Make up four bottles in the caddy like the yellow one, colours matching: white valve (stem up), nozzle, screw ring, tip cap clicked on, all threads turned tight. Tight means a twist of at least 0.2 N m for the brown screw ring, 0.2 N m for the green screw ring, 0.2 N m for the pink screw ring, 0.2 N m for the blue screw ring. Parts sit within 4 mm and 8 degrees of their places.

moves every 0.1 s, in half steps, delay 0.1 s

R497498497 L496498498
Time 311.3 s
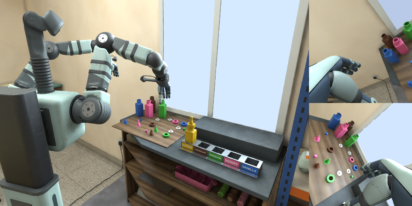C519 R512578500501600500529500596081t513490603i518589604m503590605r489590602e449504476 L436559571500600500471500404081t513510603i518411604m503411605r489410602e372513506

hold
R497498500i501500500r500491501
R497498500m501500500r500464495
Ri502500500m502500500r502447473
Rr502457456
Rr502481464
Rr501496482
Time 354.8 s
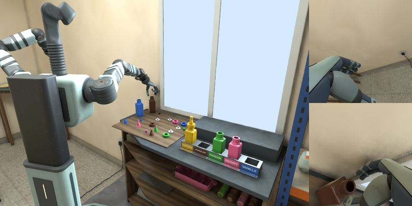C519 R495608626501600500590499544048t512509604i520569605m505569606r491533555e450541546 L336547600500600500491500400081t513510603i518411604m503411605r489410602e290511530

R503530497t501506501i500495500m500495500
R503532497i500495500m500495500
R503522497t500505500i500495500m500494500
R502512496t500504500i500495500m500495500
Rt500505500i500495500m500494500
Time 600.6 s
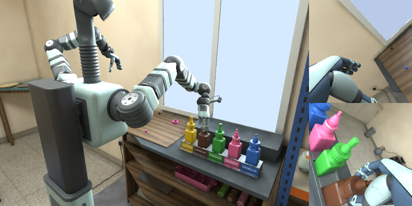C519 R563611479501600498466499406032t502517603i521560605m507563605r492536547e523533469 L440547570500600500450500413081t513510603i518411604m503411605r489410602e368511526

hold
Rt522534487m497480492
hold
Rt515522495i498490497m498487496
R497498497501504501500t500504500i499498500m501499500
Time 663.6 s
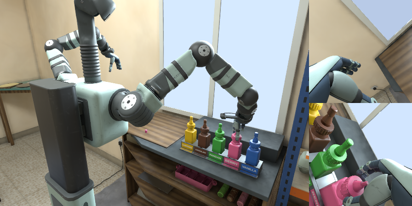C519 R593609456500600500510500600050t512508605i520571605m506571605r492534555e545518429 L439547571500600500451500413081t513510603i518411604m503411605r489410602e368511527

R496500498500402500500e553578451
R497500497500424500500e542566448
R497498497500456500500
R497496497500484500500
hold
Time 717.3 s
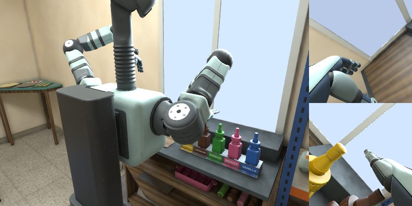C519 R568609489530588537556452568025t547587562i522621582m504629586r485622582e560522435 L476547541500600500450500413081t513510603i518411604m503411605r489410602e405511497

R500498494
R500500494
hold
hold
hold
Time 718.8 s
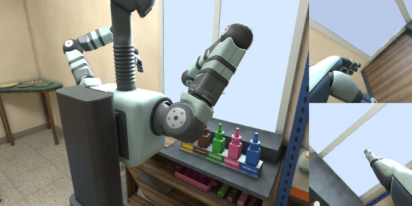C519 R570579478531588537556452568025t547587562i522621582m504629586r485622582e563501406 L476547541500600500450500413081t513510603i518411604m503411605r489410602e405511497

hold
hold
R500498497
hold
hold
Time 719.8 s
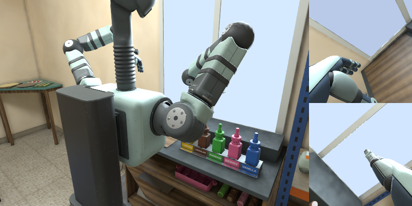C519 R570579479531588537556452568025t547587562i522621582m504629586r485622582e563501406 L476547541500600500450500413081t513510603i518411604m503411605r489410602e405511497

hold
hold
hold
hold
hold
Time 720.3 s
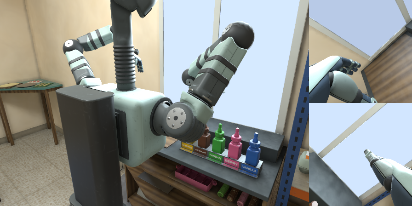C519 R570579479531588537556452568025t547587562i522621582m504629586r485622582e563501406 L476547541500600500450500413081t513510603i518411604m503411605r489410602e405511497

done
